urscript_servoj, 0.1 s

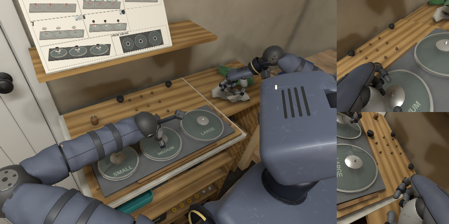R joints 90 85 -72 115 102 -69 -8, 455 -337 120, 0 0 -100, 78 63 0, 15, tips 17 26 106, 17 68 108, 7 43 74, -10 40 66, -21 39 60. L joints 102 42 -97 128 67 -57 80, 437 20 65, -13 -27 -95, -93 37 2, 34, tips 16 -14 110, 16 -81 113, 7 -44 66, -10 -42 58, -22 -41 53. Torso joints 523. Base. Camera 11 306 671, 59 -43 -68, -54 -84 5
servoj([1.5667, 1.4811, -1.2615, 2.0088, 1.7878, -1.2091, -0.1328]) # right
rq_move(216) # right
set_thumb([0.017, 0.026, 0.106]) # right
set_index([0.017, 0.068, 0.108]) # right
set_middle([0.007, 0.043, 0.074]) # right
set_ring([-0.010, 0.040, 0.066]) # right
set_little([-0.021, 0.039, 0.060]) # right
servoj([1.7755, 0.7337, -1.6998, 2.2329, 1.1773, -0.9984, 1.3926]) # left
rq_move(164) # left
set_thumb([0.016, -0.014, 0.110]) # left
set_index([0.016, -0.081, 0.113]) # left
set_middle([0.007, -0.044, 0.066]) # left
set_ring([-0.010, -0.042, 0.058]) # left
set_little([-0.022, -0.041, 0.053]) # left
set_torso([0.523])
set_base([0.000, 0.000, 0.0000])

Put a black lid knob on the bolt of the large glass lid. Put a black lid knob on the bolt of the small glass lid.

set_ring([-0.010, 0.040, 0.065]) # right
set_little([-0.021, 0.039, 0.059]) # right
servoj([1.8409, 0.6919, -1.6894, 2.2143, 1.2222, -1.0827, 1.3639]) # left
rq_move(117) # left
set_thumb([0.015, 0.001, 0.124]) # left
set_index([0.016, -0.093, 0.125]) # left
set_middle([0.007, -0.043, 0.072]) # left
set_ring([-0.010, -0.041, 0.063]) # left
set_little([-0.022, -0.040, 0.056]) # left
set_base([0.000, 0.000, -0.0002])
